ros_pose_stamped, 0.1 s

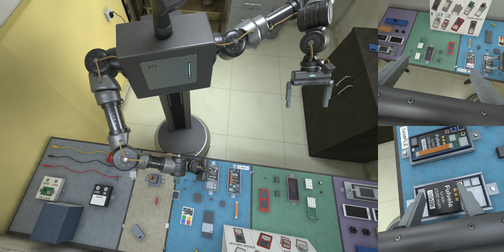R 489 137 42, 19 58 -79, 95 -32 0, 58. L 369 473 504, 71 -5 -70, -26 -94 -20, 110. Base. Camera 644 2 1113, -40 5 -91, 17 98 -3
right_pose: {position: {x: 0.4892, y: 0.1367, z: 0.0417}, orientation: {x: -0.767, y: -0.553, z: -0.263, w: 0.190}}
right_gripper: {position: 0.0577}
left_pose: {position: {x: 0.3690, y: 0.4732, z: 0.5041}, orientation: {x: -0.909, y: 0.164, z: -0.382, w: 0.043}}
left_gripper: {position: 0.1100}
base: {forward: 0.0000, left: 0.0000, turn_left: 0.000}

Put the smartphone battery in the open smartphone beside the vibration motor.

right_pose: {position: {x: 0.4893, y: 0.1369, z: 0.0385}, orientation: {x: -0.767, y: -0.553, z: -0.263, w: 0.190}}
right_gripper: {position: 0.0570}
left_pose: {position: {x: 0.3689, y: 0.4733, z: 0.5041}, orientation: {x: -0.908, y: 0.164, z: -0.382, w: 0.043}}
